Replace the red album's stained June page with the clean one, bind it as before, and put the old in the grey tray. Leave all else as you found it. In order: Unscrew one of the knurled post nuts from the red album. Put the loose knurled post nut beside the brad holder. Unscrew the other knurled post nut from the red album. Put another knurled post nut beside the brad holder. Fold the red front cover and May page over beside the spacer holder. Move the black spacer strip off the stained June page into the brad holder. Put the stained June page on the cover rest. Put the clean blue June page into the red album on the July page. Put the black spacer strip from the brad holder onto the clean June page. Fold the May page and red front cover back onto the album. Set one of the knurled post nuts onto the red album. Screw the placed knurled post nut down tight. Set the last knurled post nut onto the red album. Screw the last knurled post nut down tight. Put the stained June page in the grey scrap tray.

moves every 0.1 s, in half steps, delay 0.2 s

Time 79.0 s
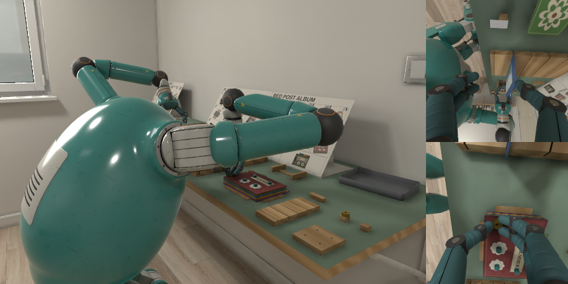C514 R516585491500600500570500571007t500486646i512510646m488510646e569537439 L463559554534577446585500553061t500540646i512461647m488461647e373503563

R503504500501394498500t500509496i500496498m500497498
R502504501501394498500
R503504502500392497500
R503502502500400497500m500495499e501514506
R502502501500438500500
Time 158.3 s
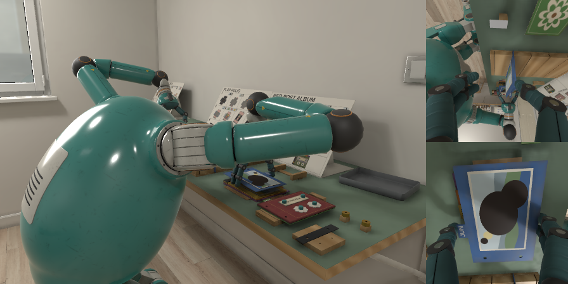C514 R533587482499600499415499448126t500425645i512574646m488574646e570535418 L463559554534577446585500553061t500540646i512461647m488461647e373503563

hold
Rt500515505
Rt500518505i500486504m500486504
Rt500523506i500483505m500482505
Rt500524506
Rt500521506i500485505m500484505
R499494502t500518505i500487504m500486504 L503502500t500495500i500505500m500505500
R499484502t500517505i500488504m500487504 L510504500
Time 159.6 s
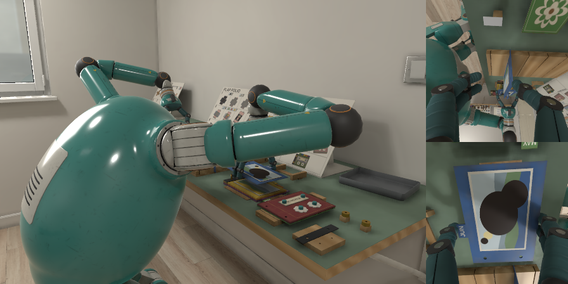C514 R535581485499600499415499448126t500425645i512575646m488574646e570532419 L467560554535577446585499553050t500534646i512467647m488467647e376504567

R576500575t500521506i500485505m500484505 L549544482t500495500i500505500m500505500
R574500574500500497500t500523506i500484505m500483505 L537544475t500495500i500505500m500505500
R573502576m500482505 L524538475t500495500i500505500m500505500
R563516566t500522506 L513530480t500495500i500505500m500505500
R544538544 L508520486t500495500i500505500m500505500
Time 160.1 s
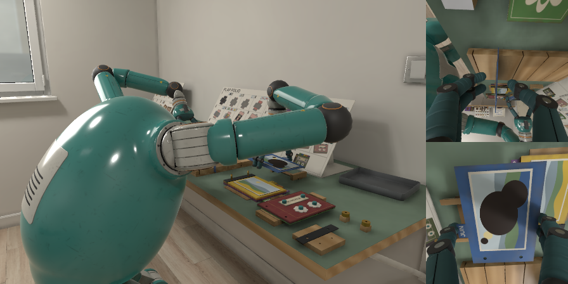C514 R554579503499600498415498447126t500425645i512575646m488574646e570533432 L479571550535576446585498553035t500526646i512474647m488474647e386512581

R525548524502500497500 L506510492t500495500i500505500m500505500
R508542509 Lt500495500i500505500m500505500
R502530501 Lt500495500i500505500m500505500
R500518500 Lt500495500i500505500m500505500
R500508500 Lt500495500i500505500m500505500
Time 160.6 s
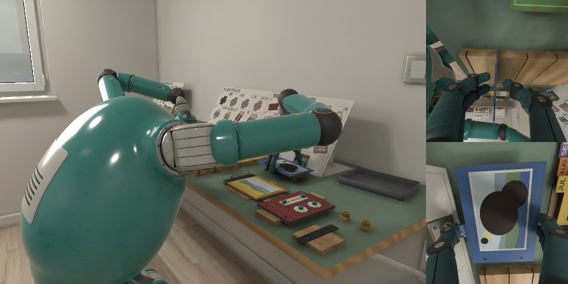C514 R565588514500600498415499447126t500425646i512575646m488574646e569538441 L482576547535576446585498553020t500519646i512481647m488481647e388515584

R500504500 Lt500495500i500505500m500505500
Lt500495500i500505500m500505500
R500502500 Lt500495500i500506500m500506500
Lt500495500i500506500m500506500
Lt500496500i500506500m500506500
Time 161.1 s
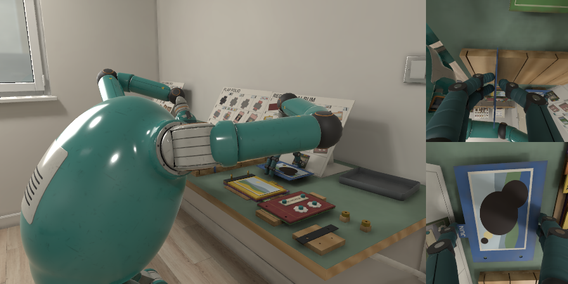C514 R565591514501600498415500447126t500425646i512575646m488574646e569539440 L482576547536576446585498553005t500511646i512488647m488488647e388515584

Lt500491495i500507496m500507496
R500502500t500510503i500493502m500491503 Lt500481489i500514492m500514492
Rt500501500i500500501m500500501 Lt500474483i500519489m500520489
Rt500499499i500501499m500501500 Lm500519490
Rt500497499i500502499m500502500 Li500519490m500520490
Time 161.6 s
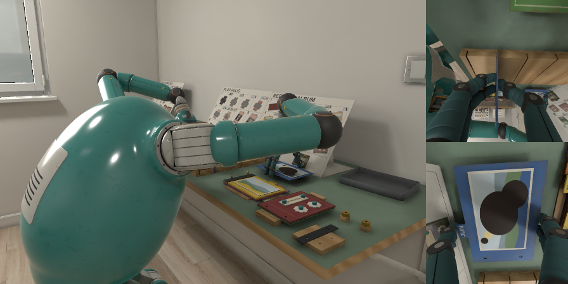C514 R565591514501600498415500447126t500425645i512575646m488575646e569539440 L482576547536576446585498553000t500507645i512493646m488493646e388515584

Rt500496499i500503498m500502499
Rt500496498i500504498m500503498
Rt500496498i500502499
Rt500497498i500499500
Rt500497498i500499500
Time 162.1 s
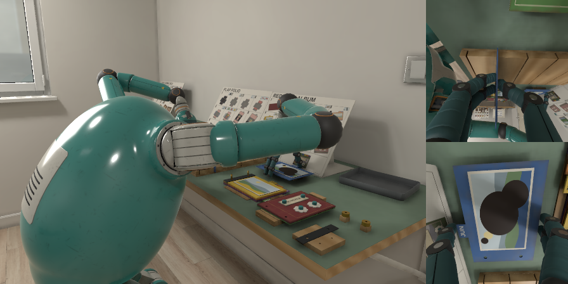C514 R565591514501600498415500447126t500421644i512580644m488579644e569539440 L482576547535576446585498553000t500506645i512493646m488493646e388515584

hold
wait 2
R500490500 L500492500
R500478500500498500500 L500484500
R500462500500496500500m500501500 L500472500
R498448499500494500500t500501501m500501500 L501464498499500502500
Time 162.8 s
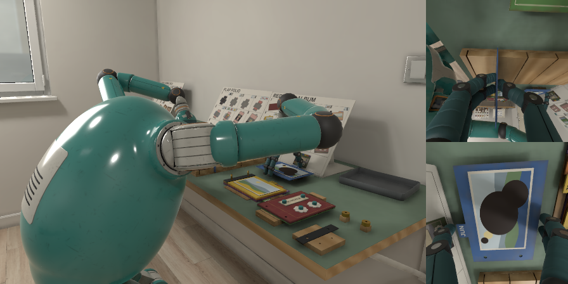C514 R565590514501600498415500447126t500419642i512579644m488580643e569539440 L482575547535576446585498553000t500506645i512493646m488493646e388515584

R491434496500490500500m500499500 L513472490492498511500
R484430491500486500500 L525484481483496522500
R474432488500486500500e494456495 L535490477479494531500
R465438483502486501500e492446487 L542490471475492536500e604620564
R457442477500486503500e492450484 L544490466470492540500
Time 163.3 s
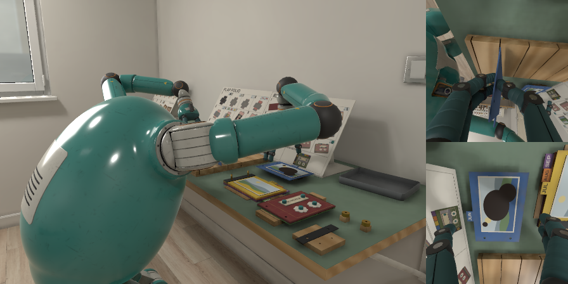C514 R563575513501600499420500441126t500419642i512579644m488580643e568532440 L484568545529576442584509553000t500506644i512493646m488493646e393522589

R451446472499486502500e491456486 L546490460467494543500
R447446474500484500500e489454484 L546492460466492542500
R447450474500484500500e490462487 L545496461464492541500
R443452472499484502500e490464487 L545498461463492539500
R442460471499484502500e486458482 L545500461461490538500
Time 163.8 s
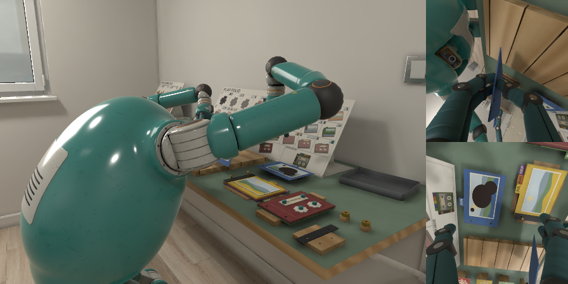C514 R551559507500600499429500430126t500419643i512579644m488579643e566519436 L495565535507563423569553550000t500506644i512493646m488493646e422547600

R445474470500486503500e489466482 L545500461462490537500
R450490470500486503500e495484484 L542502461461490535500
R464498478 L541506459459488534500
R477502485 L541508459460488533500
R488502493 L537506461461488531500t500477486i500520489
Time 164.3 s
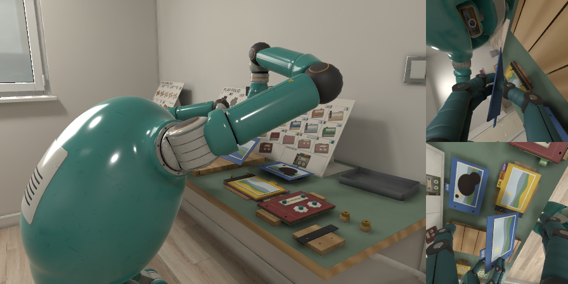C514 R536550499500600500439500420126t500419643i512579644m488579643e563510432 L507564524496532405539588528000t500506644i512493646m488493646e439559597

L536508462464488528500
L531510466469490524500
R500500500 L526508469471492521500
L520506477478494516500
L500502500500500500500
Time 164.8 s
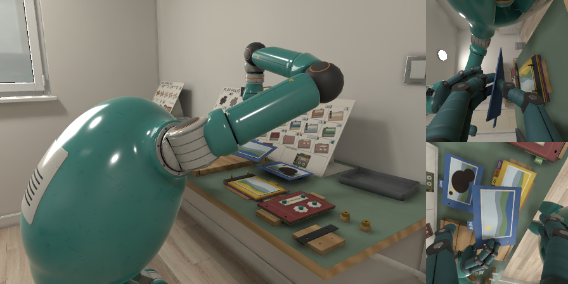C514 R532551497499600500440499420126t500419643i512579644m488579643e563510431 L517565513502497400510599498000t500506644i512493646m488493646e445574592

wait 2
L498500499
hold
L500500500
Le499488504
hold
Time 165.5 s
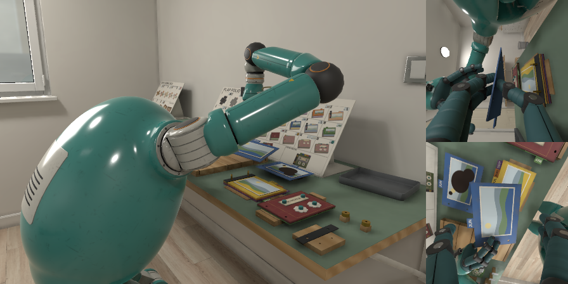C514 R532551497499600500440499420126t500419643i512579644m488579643e563510431 L518565513502497400509600497000t500506644i512493646m488493646e446574592

Le499484504
hold
hold
hold
hold
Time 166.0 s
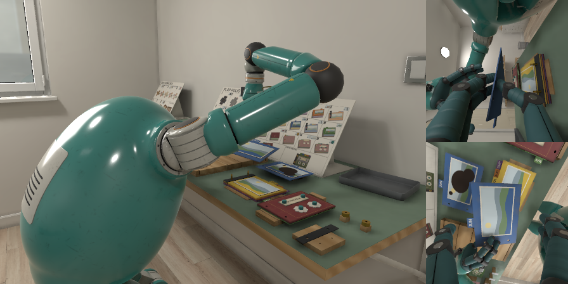C514 R532550497499600500440499420126t500419643i512579644m488579643e563509431 L518565513502497400509600497000t500506644i512493646m488493646e446571593

Le500492503
Le501470508
Le504452511
L500498500e504446511
Le506444509
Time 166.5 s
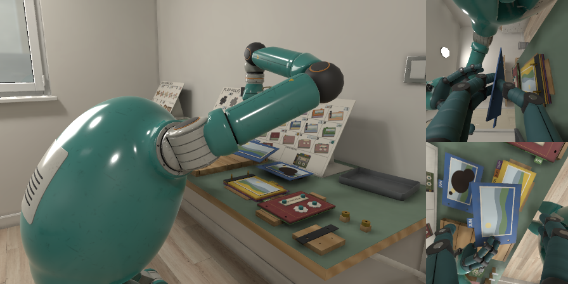C514 R532551497499600499440499420126t500419643i512579644m488579643e563510431 L518565513502497400509600497000t500506644i512493646m488493646e446568594

Le508448506
Le510450503
Le509450502
Le514450498
Le512450497
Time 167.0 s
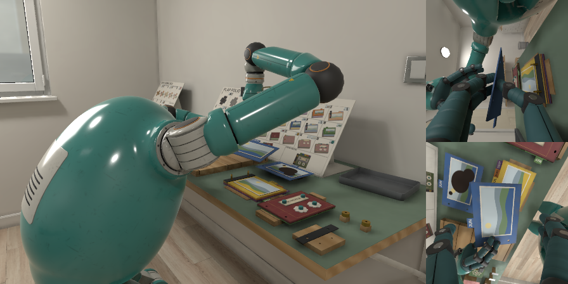C514 R532551497499600499440499420126t500419643i512579644m488579643e563509431 L518565513502497400509600497000t500506644i512493646m488493646e448554596

L500498500e514452495
Le515456494
Le517452491
Le518452489
Re500500500 Le520454487
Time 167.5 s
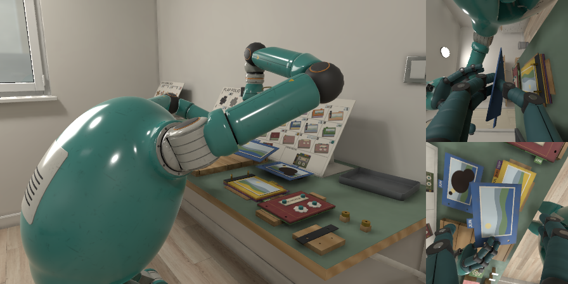C514 R532551497499600499440499420126t500419643i512579644m488579643e563510431 L518565513502497400508600497000t500506644i512493646m488493646e451541595

Lt500477487i500521489e517466488
L500498500
hold
hold
hold
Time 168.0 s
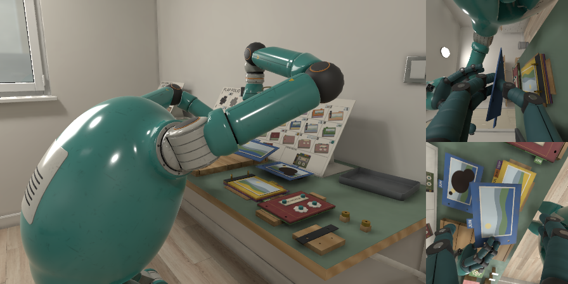C514 R532551497499600499440499420126t500419643i512579644m488579643e563509431 L518565513502497400509600497000t500506644i512493646m488494646e455531592

R499506502504502498500t500498499i500503499m500502499
R496512502510504497500
R494522505512506497500i500502499
R491532508515506497500
R489542512516506495500
R488550513515506497500
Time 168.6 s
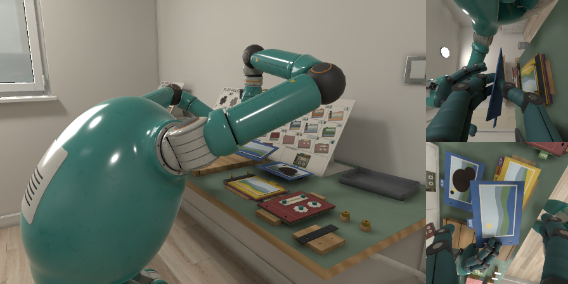C514 R532553498501600505438505422126t500418642i512581643m488581642e563510429 L518565513502497400508600497000t500506644i512493646m488494646e455531592

R492548511510504497500
R497538508506502499500
R501526506
R500516503
R500508503
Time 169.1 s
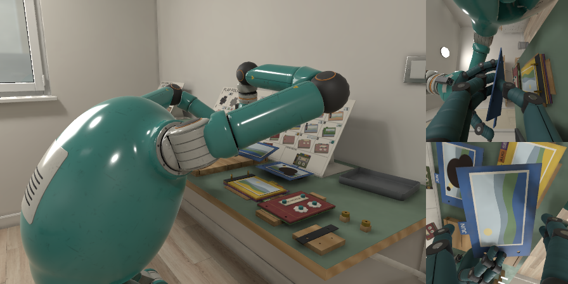C514 R529565501505599516435515426126t500417642i512581643m488581642e565515428 L518565513502497400508600497000t500506644i512493646m488494646e455531592

hold
R500500500
hold
Rt500507504i500495503m500497502
Rt500508504i500494503m500491504
Ri500494503m500496503
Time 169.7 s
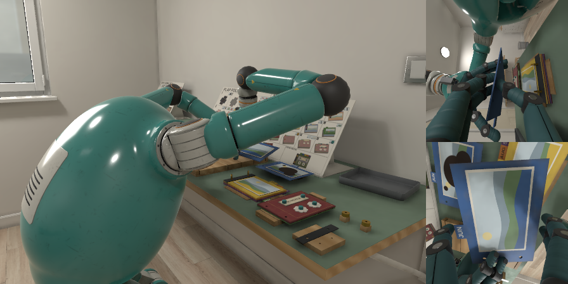C514 R529567502505599517435516426126t500418642i512581643m488581642e566517428 L518565513502497400508600497000t500506644i512493646m488494646e455531592

Rt500499499i500494502m500496502
Rt500503501i500497502m500499501
Rt500515505i500489504m500489504
Rt500528507i500480505m500481505
Rt500531507i500476506m500478506
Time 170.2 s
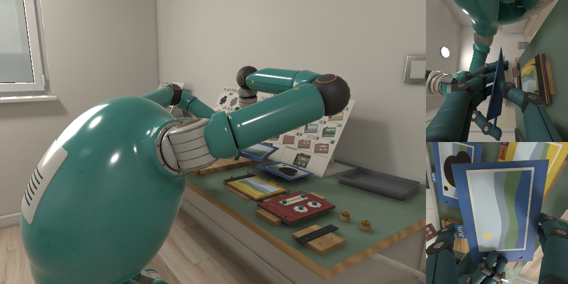C514 R529567502505599517435516426126t500423644i512576646m488576645e566516428 L518565513502497400508600497000t500506644i512493646m488494646e455531592

Rt500534507i500472506m500473507 Li500522488
Rt500529506i500477505m500478506
Rt500524506i500481505m500482506
Rt500521506i500483505m500485505
Rt500518505i500485504m500487504
Rt500516505i500487504m500488504 Lt500483491i500517492m500515493
Rt500518505i500486504m500487504 Lt500494498i500506498m500505498
Rt500517505 Lt500501500i500499500m500499500
Rt500519506i500485505 Lt500502500i500498500m500498500
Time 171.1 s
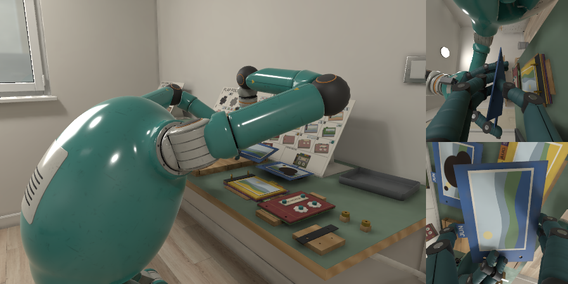C514 R529567502505598517435516426126t500425645i512574645m488575646e566516428 L518565513502497400508600497000t500506645i512493646m488494646e455531592

Rm500486505 Lt500503499i500497499m500497499
Rt500517505i500486504m500488504 Lt500504499i500497499m500496499
Rt500516505i500487504 Lt500513500i500489500m500488500
Rt500520506i500484505m500485505 Lt500519501i500483501m500482501
Rt500521506i500483505 Lt500515501
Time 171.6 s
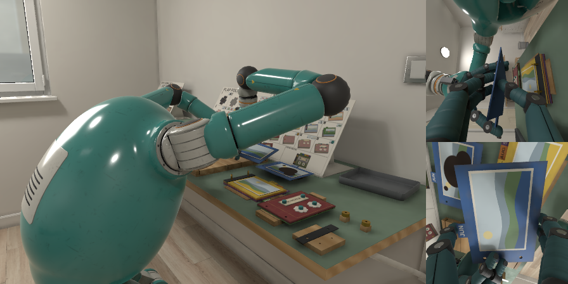C514 R529567502505598517435516426126t500425645i512575646m488575646e566517428 L518565513502497400509600497004t500510644i512489646m488490646e455531592

hold
hold
Li500499499
hold
hold
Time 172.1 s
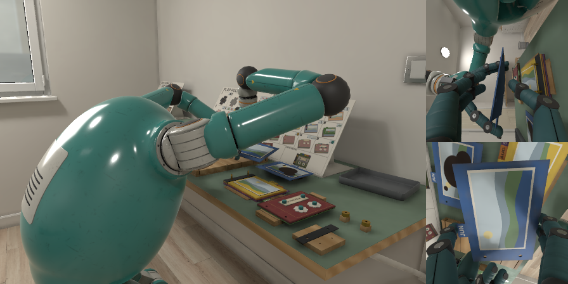C514 R529567502505599517435516426126t500425645i512575646m488575646e566517428 L518565513502497400509600497039t500529646i512473646m488472647e455531592

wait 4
L500500503
L499500514
R501500498 L499500532
R500500493497500500500 L498498559
R501500486492502501500 L495490582
R502502474489510502500 L489474597e472486507
R503510462489516502500 L479458597
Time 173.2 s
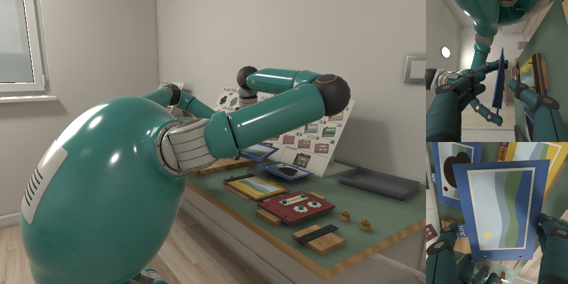C514 R530568501504599516435515426126t500425645i512575646m488575646e566517428 L518565520502497400509600497039t500529646i512472646m488472647e453531593

R509524452490520503500 L456452567
R513538447490522503500 L439454534
R516546449490522503500e505514461 L445466513
R516550457489522504500e504512465 L464478505
R512548471489518504500e505516484 L484490501
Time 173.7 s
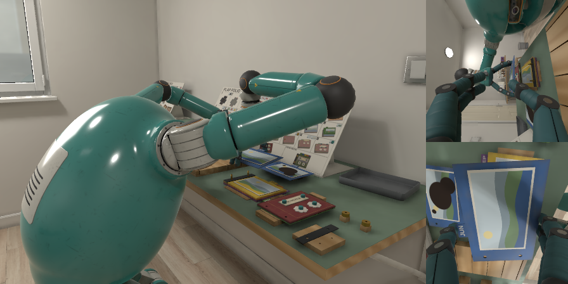C514 R531572490504600506424507435126t500425645i512575646m488575646e567518422 L509555540503497400509600497039t500529646i512472646m488472647e440526596

R508544483490514503500m500486504 L496498499
R502530494495508504500
R500518500
R500510500 L500500500
Rt500518505i500484505m500488504
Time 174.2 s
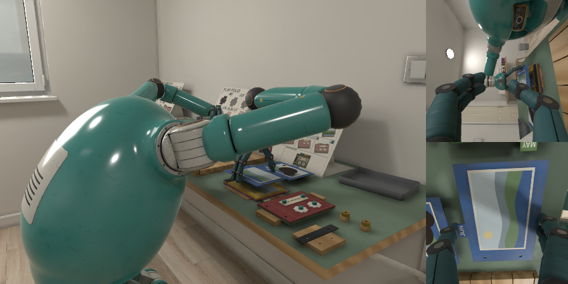C514 R534584482501600497415499447126t500425645i512575646m488575646e568522418 L504552541502497400509600497039t500529646i512472646m488472647e434525596

Rt500517505i500485505m500489504
Rt500516505i500486505m500490504
hold
Rt500518505i500484505m500488504
Rt500522506i500481505m500485505
Rt500527506i500477505m500481505
Rt500525506i500479505m500483505
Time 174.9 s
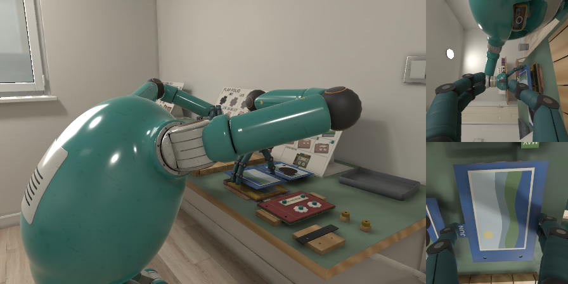C514 R534586482500600497415499447126t500425645i512575646m488575646e568523418 L504552541502496400509600497039t500529646i512472646m488472647e434525596

R502504501t500524506i500480505m500484505
R502510501502500501500t500521505i500483505m500487504
R500512500503500502500t500518505i500484505m500489504
R500510500t500517505i500485505
R499506502
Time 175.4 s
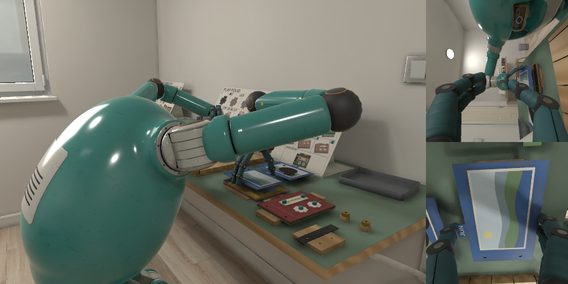C514 R534587483500600498415499447126t500425645i512574645m488575646e568523417 L504552541502496400509600497039t500529646i512472646m488472647e434525596

R500506500t500518505i500484505m500488504
R501506498
R502506497i500483505
hold
R501504498
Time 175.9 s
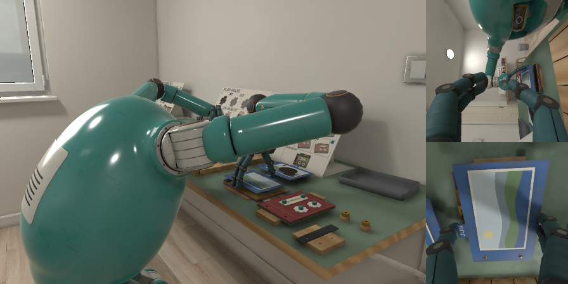C514 R534589483499600499415499447126t500426645i512575645m488575646e568525417 L504552541502496400509600497039t500529646i512472646m488472647e434525596

R499504502498500499500
R496504505
R498502506498500499500
R500502503498500499500
R503502500
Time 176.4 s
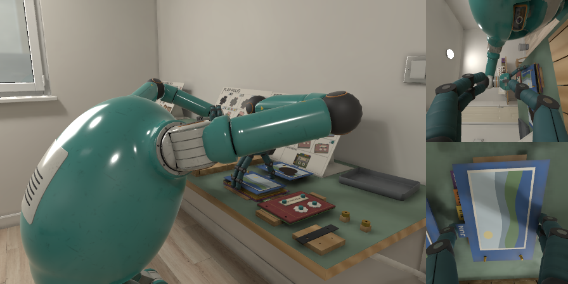C514 R534590483500600498415499447126t500425645i512575645m488575646e569525418 L504552541502496400509600497039t500529646i512472646m488472647e434525596

R504502495
R502502494
R498502496
R496504499
R495504504
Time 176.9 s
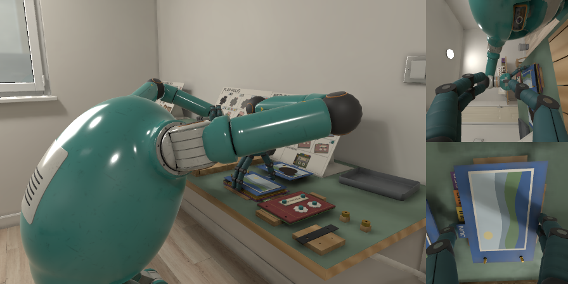C514 R534590483500600498415499447126t500426645i512575646m488575646e569525418 L504552541502496400509600497039t500529646i512472646m488472647e434525596

R498504503
R502504501
R503504500
R503504500
hold
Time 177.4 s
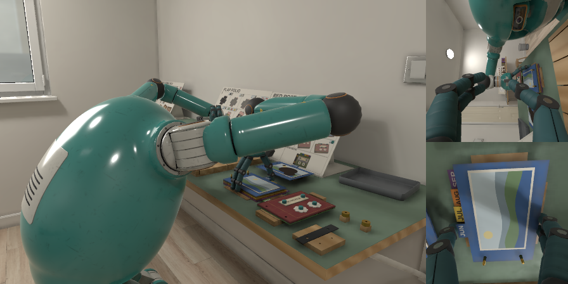C514 R533592483500600498415499447126t500426645i512575645m488575646e569526419 L504552541502496400509600497039t500529646i512472646m488472647e434525596

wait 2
Rt500509503i500492503m500494502
Rt500499500i500500501m500500501
Rt500499500i500501500m500501499
Rt500498499i500502499m500502498
Rt500497498i500503498m500503497
Rt500494496i500506496m500506496
Rt500495497i500504498m500504498
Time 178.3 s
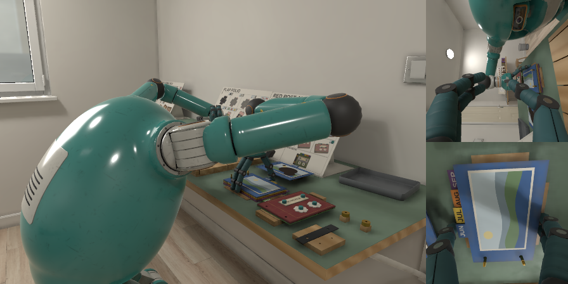C514 R534592483500600498415499447126t500423644i512578645m488577644e569526419 L504552541502496400509600497039t500529646i512472646m488472647e434525596

Ri500502499m500501500
Rt500499500
Ri500499500
hold
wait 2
R500486500
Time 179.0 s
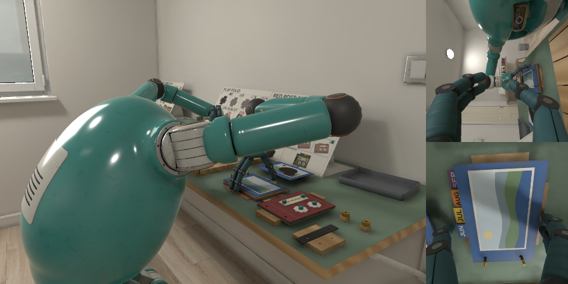C514 R534592483500600498415499447126t500417641i512581642m488581643e569526419 L504552541502496400509600497039t500529646i512472646m488472647e434525596

R500468497
R503442490
R508428476
R519442442e483472424
R531468406500500503500e472486378
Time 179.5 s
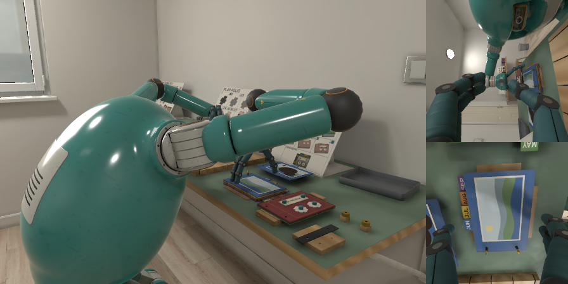C514 R534583481501600498415499447126t500417641i512581642m488581643e568523417 L504552541502496400509600497039t500529646i512472646m488472647e434525596

R538488388
R541498383
R540502385
R540500385
R540500385
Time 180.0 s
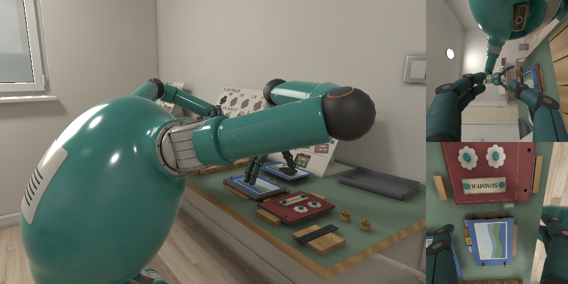C514 R543576454499600499415498447126t500417641i512581642m488581643e558521385 L504552541502496400509600497039t500529646i512472646m488472647e434525596

R540500385500500500500
R540500385e391512415
R539502386e400516434
R536506397e415514453
R531510413e433510466
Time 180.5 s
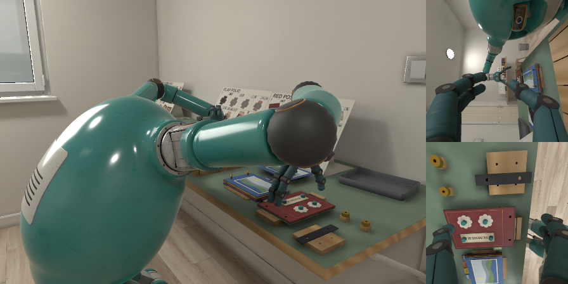C514 R553577422498600499415498447126t500417641i512581642m488581643e530523355 L504552541502496400509600497039t500529646i512472646m488472647e434525596

R520516447
R509520479
R502516494
R500508500
hold
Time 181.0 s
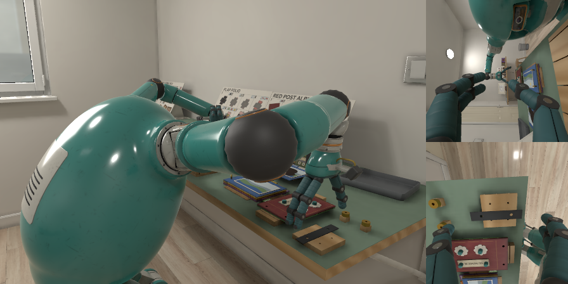C514 R559580406498600499415497447126t500417641i512581642m488581643e515526347 L504552541502496400509600497039t500529646i512472646m488472647e434525596

hold
hold
R500506500t500506503i500497502m500495503
R500514500500502500500
R500524500t500505503i500496503m500495503
R502530501i500496503m500496502
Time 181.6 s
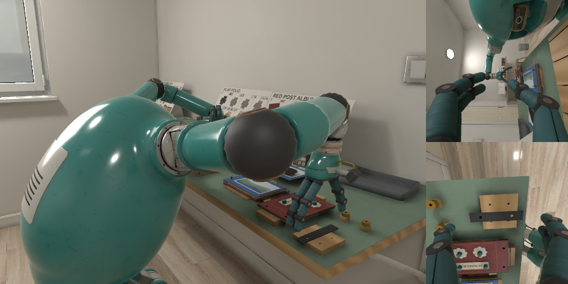C514 R558582406498600498415497447126t500420643i512580643m488579644e515525347 L504552541502496400509600497039t500529646i512472646m488472647e434525596

R500534503t500502501i500495502
R500534500m500496501
R500526500t500510503i500491503m500490503
R500516500t500503501i500497501m500497501
Rt500499499i500501500m500503499
